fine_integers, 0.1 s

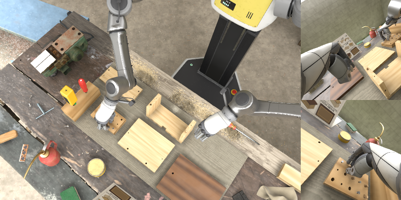R 792 -198 859, 0 0 -100, 100 -1 0, 14, tips 16 36 135, 26 65 136, 7 66 136, -11 44 71. L 623 163 1003, 29 -18 -94, -91 25 -33, 0, tips 23 -48 87, 19 -52 135, 6 -47 80, -11 -43 72. Base. Camera 999 182 2055, -33 -23 -92, -61 79 2
79214,-19801,85943,22298,22116,-20,1394,1603,3551,13466,2570,6540,13561,682,6590,13551,-1076,4361,7128,62339,16316,100304,-17868,23776,-4890,0,2251,-4778,8673,1900,-5171,13457,647,-4717,8049,-1065,-4317,7185,0,0,0

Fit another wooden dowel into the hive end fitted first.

79224,-19784,85912,22308,22119,-12,854,1653,4001,13467,2570,6140,13561,682,6240,13551,-1074,4360,7138,62343,16299,100285,-17869,23780,-4893,0,2266,-4786,8681,1860,-5241,13442,620,-4738,7990,-1068,-4290,7240,4,2,-1
